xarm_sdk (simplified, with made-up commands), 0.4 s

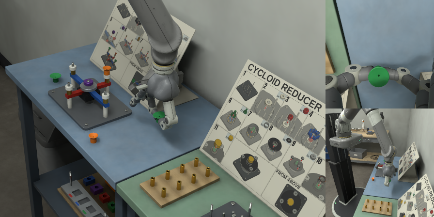R 599 -100 81, 0 5 -100, -23 97 5, 11, tips 0 -20 157, 30 109 170, 0 14 159, -30 108 170. Camera 224 -1316 962, 25 80 -55, 96 -27 5
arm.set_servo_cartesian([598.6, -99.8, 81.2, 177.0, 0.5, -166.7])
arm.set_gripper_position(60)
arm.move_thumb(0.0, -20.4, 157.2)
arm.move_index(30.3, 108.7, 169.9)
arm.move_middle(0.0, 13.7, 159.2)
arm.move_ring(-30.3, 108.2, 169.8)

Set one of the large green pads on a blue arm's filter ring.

arm.set_servo_cartesian([546.1, -36.6, 138.3, 176.0, 0.0, -163.7])
arm.set_gripper_position(1)
arm.move_thumb(0.0, -15.5, 155.0)
arm.move_index(30.3, 104.2, 172.4)
arm.move_middle(0.0, 5.1, 155.8)
arm.move_ring(-30.3, 107.7, 169.8)
